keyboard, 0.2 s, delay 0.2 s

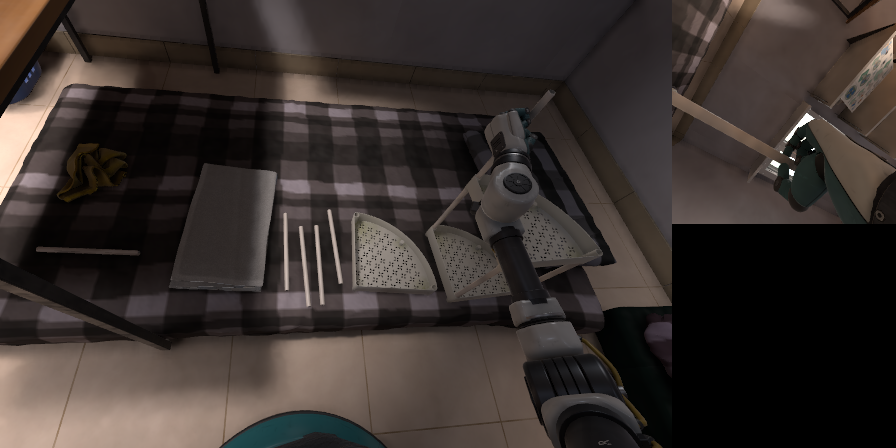R 463 407 502, 83 1 56, -56 -6 83, 0, tips 17 36 105, 19 58 107, 6 44 65, -10 40 59, -21 38 54. Base. Head -17 32. Camera 1018, 13 86 49, 99 -15 0

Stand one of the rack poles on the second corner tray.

> f6 s1
